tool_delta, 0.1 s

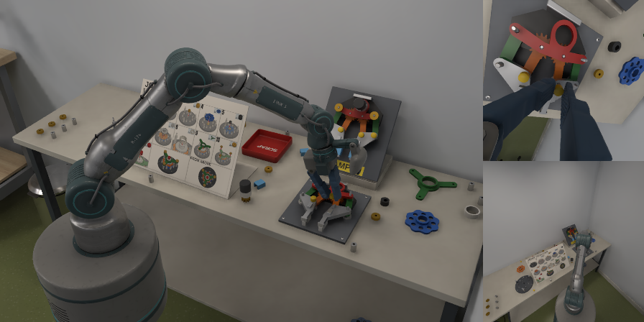R 227 979 1157, 25 96 -11, 88 -27 -40, 15. Base. Camera 1911, -3 59 81, 100 5 0

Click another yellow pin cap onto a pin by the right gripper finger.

R493507512499496510496 B500500500
